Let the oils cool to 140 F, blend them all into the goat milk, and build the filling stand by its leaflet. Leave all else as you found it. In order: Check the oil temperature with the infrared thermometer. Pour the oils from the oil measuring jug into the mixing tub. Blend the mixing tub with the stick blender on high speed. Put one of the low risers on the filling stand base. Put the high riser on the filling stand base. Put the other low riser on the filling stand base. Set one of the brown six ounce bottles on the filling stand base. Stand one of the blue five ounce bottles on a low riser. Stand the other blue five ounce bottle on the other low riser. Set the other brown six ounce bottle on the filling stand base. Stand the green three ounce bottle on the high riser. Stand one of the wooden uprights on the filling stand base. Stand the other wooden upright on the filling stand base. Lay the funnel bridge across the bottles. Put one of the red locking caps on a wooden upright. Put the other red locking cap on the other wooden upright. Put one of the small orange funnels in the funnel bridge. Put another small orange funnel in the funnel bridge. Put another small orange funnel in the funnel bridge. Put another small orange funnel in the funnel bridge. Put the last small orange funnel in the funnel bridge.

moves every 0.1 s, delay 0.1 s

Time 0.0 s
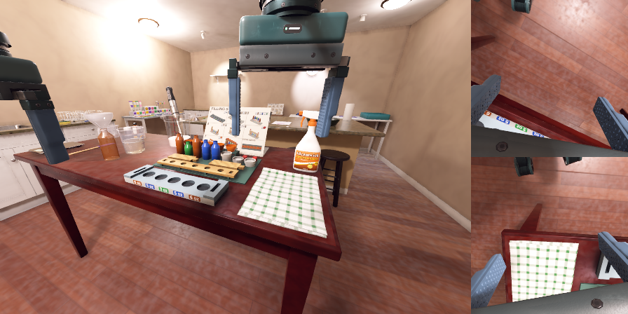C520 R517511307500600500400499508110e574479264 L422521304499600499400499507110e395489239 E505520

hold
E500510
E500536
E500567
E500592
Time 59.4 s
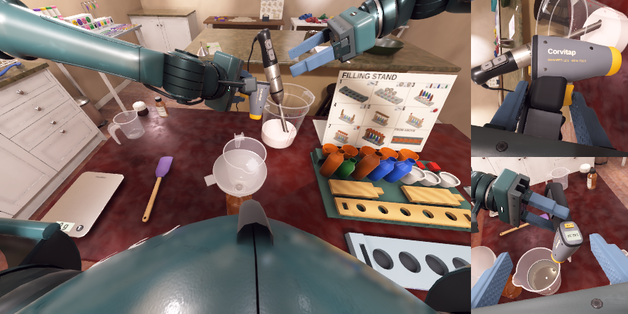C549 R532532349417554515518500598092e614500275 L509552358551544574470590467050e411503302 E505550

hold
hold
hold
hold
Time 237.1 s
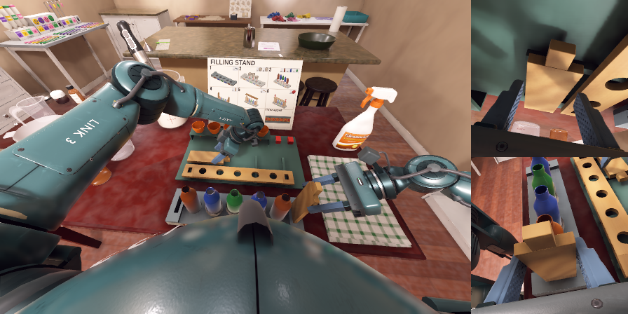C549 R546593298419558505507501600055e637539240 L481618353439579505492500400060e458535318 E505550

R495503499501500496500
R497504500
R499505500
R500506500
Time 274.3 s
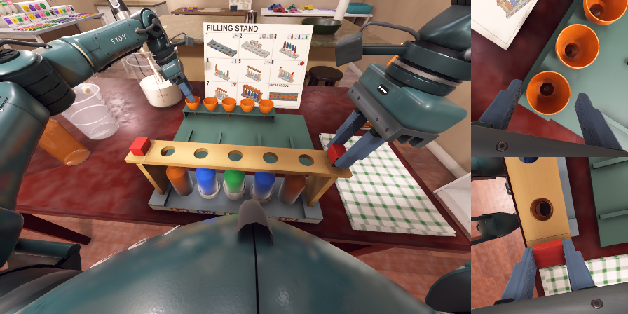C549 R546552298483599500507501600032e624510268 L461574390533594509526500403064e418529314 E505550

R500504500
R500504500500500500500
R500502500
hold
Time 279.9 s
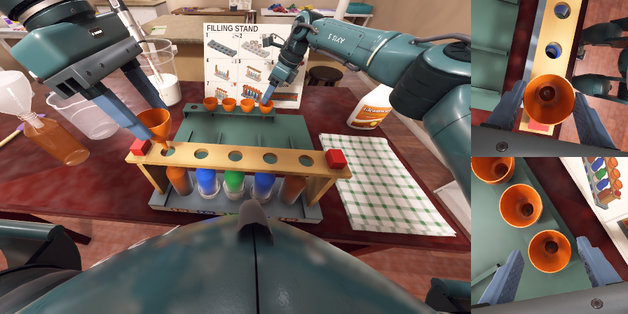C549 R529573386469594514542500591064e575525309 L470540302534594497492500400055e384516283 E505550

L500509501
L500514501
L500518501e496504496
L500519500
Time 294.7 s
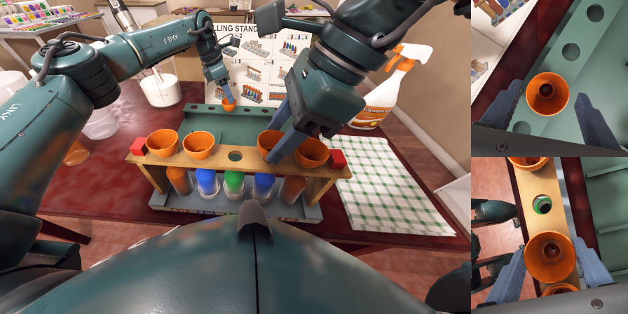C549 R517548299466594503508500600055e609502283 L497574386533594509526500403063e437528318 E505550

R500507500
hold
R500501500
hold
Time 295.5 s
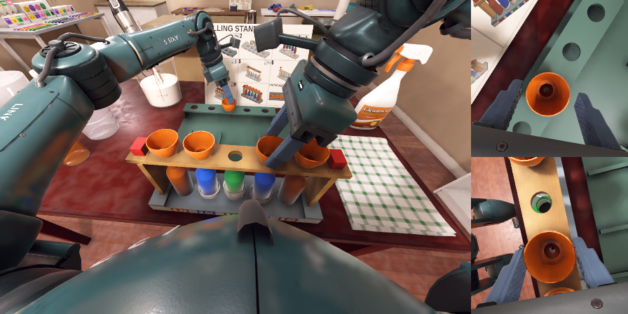C549 R517551299466594503508500600055e609503283 L497575387533594509526500403063e438528319 E505550

L500515500
L500514500501500500500
R500501500500500500508 L501509500501500500490
L500505500
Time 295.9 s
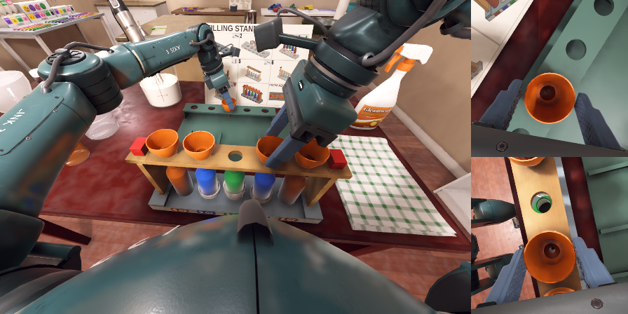C549 R517551299466594503508500600055e609503283 L497581387533594509526500403063e437531319 E505550

hold
hold
R500499500 L500500500
R500494500 L500496500500500500497
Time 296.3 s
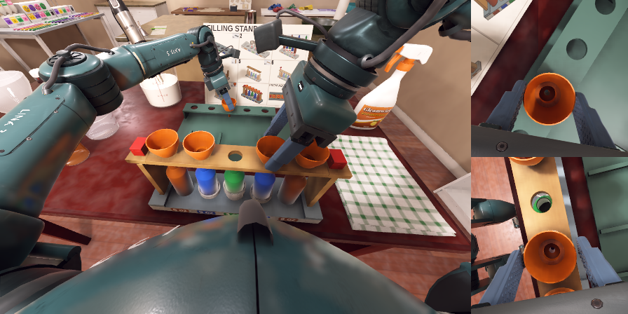C549 R517551299466594503508500600063e609503283 L497582387533594509526500403055e437532319 E505550

R501489501 L500490500
R504484503 L501480499
R510482507500500499500 L501472496
R520484513500500498500 L502468488500502500500
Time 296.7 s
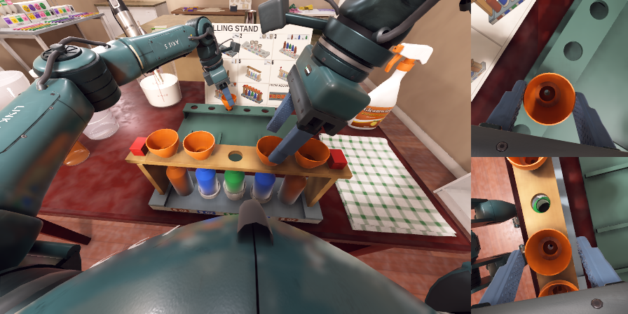C549 R518546300466594503508500600063e610502282 L497576386533594510526501404055e437530318 E505550

R529488520500500498500 L502469479500503500500
R538496526499500497500 L502472467499504500500
R545503530499500496500e515512489 L503477456499505500500
R548507533500501495500e514511489 L504480449500506500500e468484488
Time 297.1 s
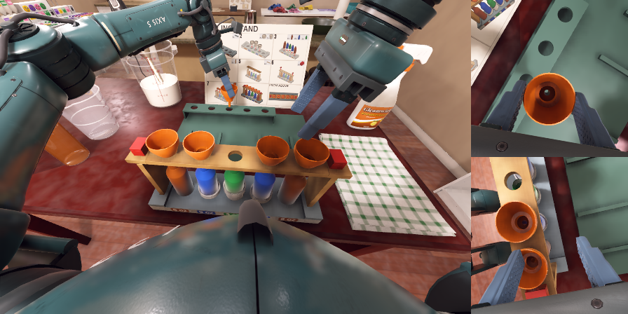C549 R534542312470595502508500600063e617507277 L498562372533594508521501402055e426521315 E505550

R548507533500501495500e512512492 L504481445500506500500
R548507533500500496500e509511494 L504482443499507500500
R549508533500500496500 L504483444499507500500
R549508533500500495500 L504482444499507500500
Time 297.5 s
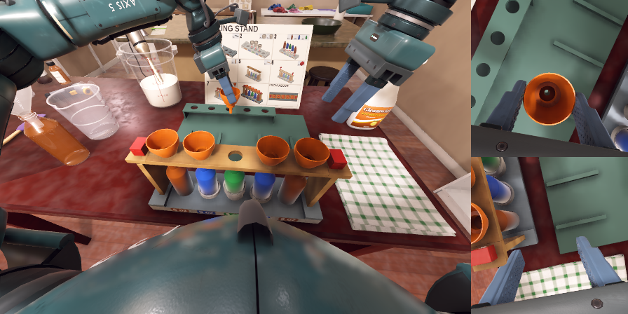C549 R552545324475597502508500600063e620511275 L499555352534594505512501401055e417516311 E505550

R548507533499500495500 L504481443499507499500
R542506530500500496500 L504482444499507500500
R536506525500500496500 L504482443499507500500e492486491
R526504518 L505482443499507500500e494485491
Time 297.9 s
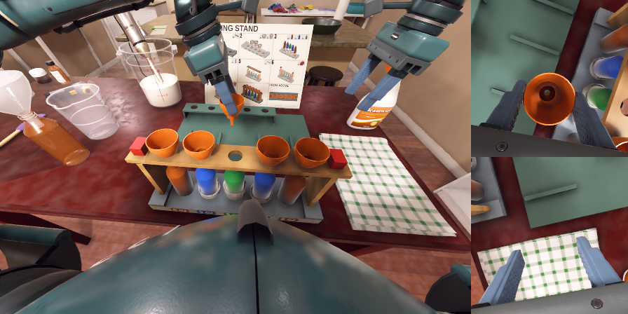C549 R572548338480598501508501600063e621514275 L501547327534594502503501400055e411512306 E505550

R516502512500500498500 L504484445499506500500e497486492
R508501506 L503488453499505500500e499489494
L503493462499505499500e500492496
L503497474
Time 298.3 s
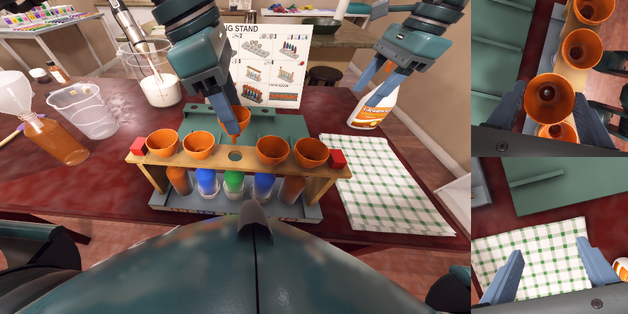C549 R578549342482598501508501600063e620515277 L502542306534594499495501400055e409506303 E505550

L501499485499502500500
L501500494
hold
L500500500
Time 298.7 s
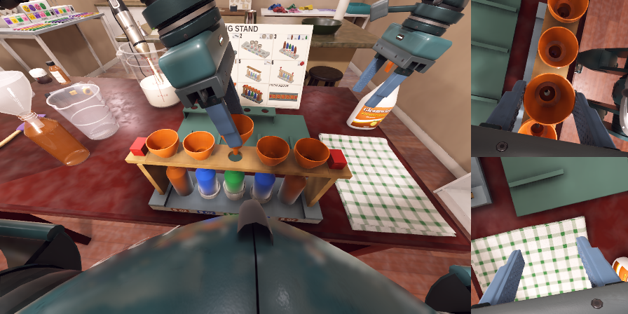C549 R578549342482598501508501600063e621515277 L503541300534594498492500400055e410504302 E505550

hold
L500501500
L500504500
L499508500
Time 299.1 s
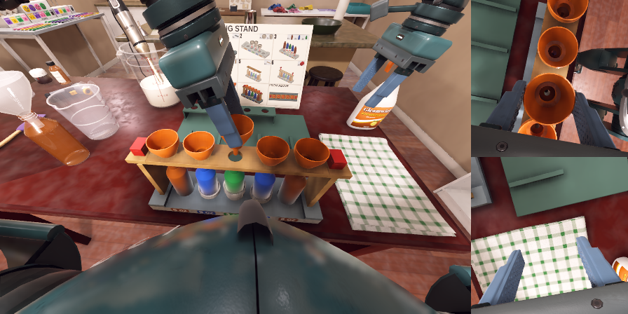C549 R578549342482598501508501600063e621515277 L503542300534594497492500400055e410505302 E505550

L499512500
L499516500
L499517500
L500515500
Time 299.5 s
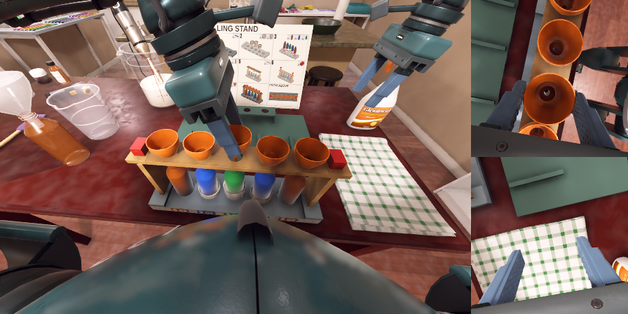C549 R578549342482598501508501600063e621515277 L502548300534594497492500400055e409507303 E505550

L500512500
L500507500
hold
hold
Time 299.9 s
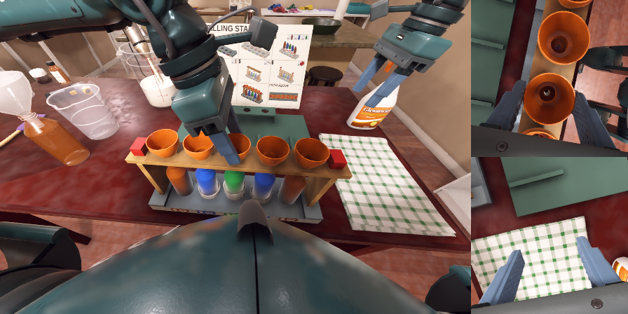C549 R578549342482598501508501600063e621515277 L502552300534594497492500400055e408509304 E505550

hold
L500500500500500500508
hold
hold
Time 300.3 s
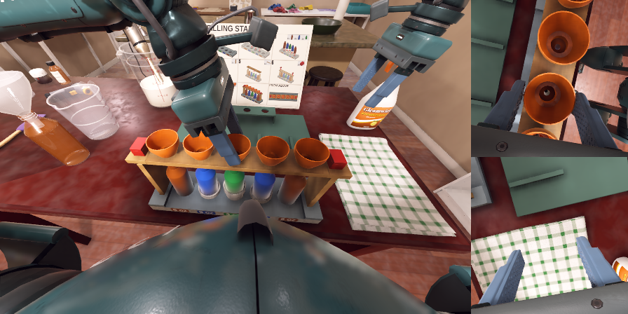C549 R578549342482598501508501600063e621515277 L502552300534594497492500400062e408509304 E505550

hold
L500498500
L499493500
L496487502500501498500
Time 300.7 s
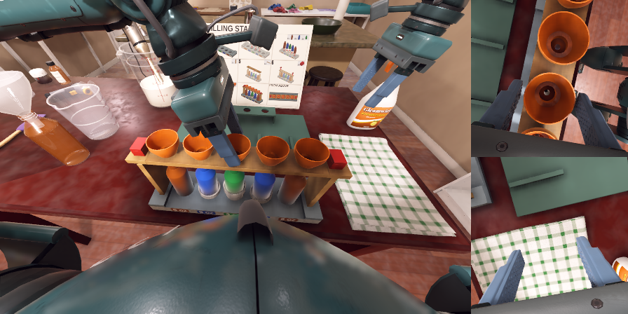C549 R578549342482598501508501600063e621515277 L502551300534594497492500400063e408509304 E505550

L491482505499501494500
L483479508498502489507
L474477512497503484500
L467477515496504480500e454529470
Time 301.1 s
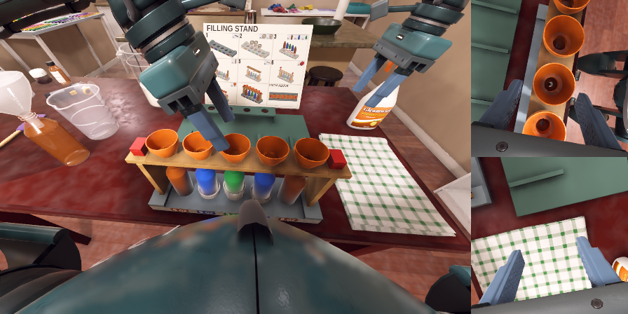C549 R578549342482598501508501600063e620515277 L497543302545589494489499401068e401512300 E505550

L462478517495504478500
L460477518495505476500
L459477519496505475500
L459478519496505476500
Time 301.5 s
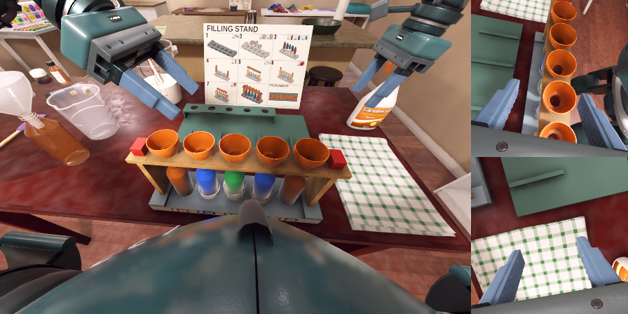C549 R578549342482598501508501600063e621515277 L480533309572568485482497402070e383526286 E505550

L459477519496505476500
L461478517496504477500
L465481515496504480500
L473485511497503485500
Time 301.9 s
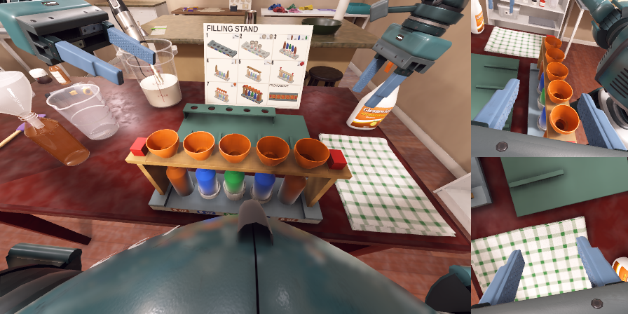C549 R578549342482598501508501600063e621515277 L461522317590535475473499404070e375535273 E505550

L482490508498502490500
L490494504499501494500
L497498502500501497500
hold
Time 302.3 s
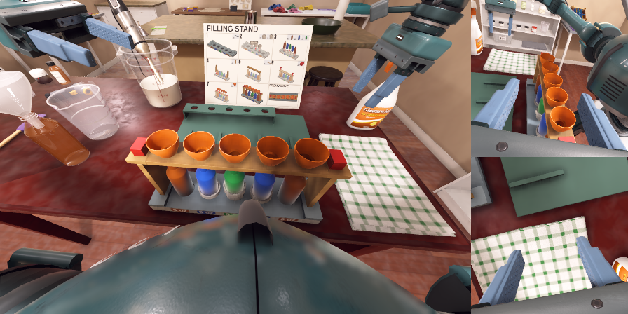C549 R578549342482598501508501600063e621515277 L456519320593524472471500404070e375536272 E505550

hold
hold
hold
hold
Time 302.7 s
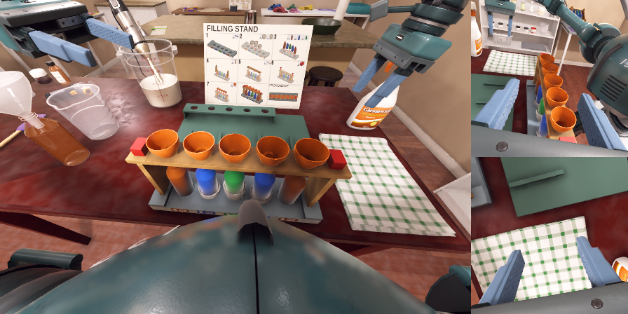C549 R578549342482598501508501600063e621515277 L456519320593524472471500404070e375536273 E505550

hold
hold
hold
hold
